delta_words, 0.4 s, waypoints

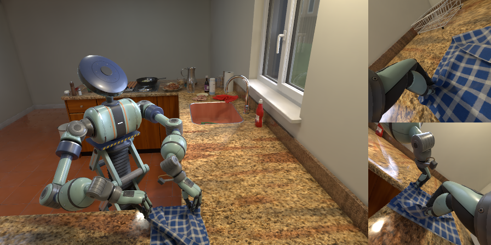R -177 683 700, 33 94 2, 94 -33 9, 0, tips 16 39 126, 20 52 126, 8 51 127, -12 47 121. L 11 742 777, 3 100 -2, -90 4 44, 0, tips 16 -37 126, 21 -51 126, 5 -51 126, -12 -47 122. Camera 771, -1 39 92, 100 3 0

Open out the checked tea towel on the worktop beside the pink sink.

R right 0t503538481i499480490m497488493r500500500 L left 2 up 39 away 2 tipnear 1 cw 2 tipright 2t503461481i498521491m500511494r500500500
